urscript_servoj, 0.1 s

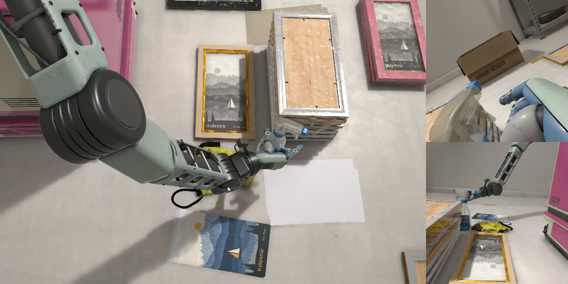R joints 67 112 30 67 -104 -46 83, 822 -339 198, 46 82 -34, 87 -49 0, 61, tips 13 -11 103, 13 89 104, 5 37 62, -8 34 55, -18 33 49. Camera 591 -649 1080, 4 33 -94, 100 -3 3
servoj([1.1672, 1.9468, 0.5296, 1.1608, -1.8111, -0.8066, 1.4546])
rq_move(62)
set_thumb([0.013, -0.011, 0.103])
set_index([0.013, 0.089, 0.104])
set_middle([0.005, 0.037, 0.062])
set_ring([-0.008, 0.034, 0.055])
set_little([-0.018, 0.033, 0.049])

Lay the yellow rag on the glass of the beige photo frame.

servoj([1.2495, 1.9161, 0.5332, 1.2467, -1.7618, -0.7364, 1.3858])
rq_move(61)
set_middle([0.005, 0.037, 0.061])
set_ring([-0.009, 0.034, 0.055])
set_little([-0.017, 0.033, 0.050])
